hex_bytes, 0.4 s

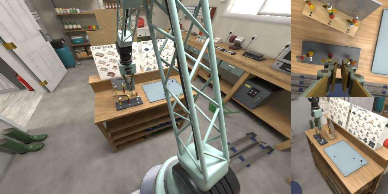R -132 546 668, 2 100 1, 94 -2 34, 10. Camera 1582, 0 70 71, 100 0 0

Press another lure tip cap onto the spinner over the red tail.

7BB6808E9800800800FFF
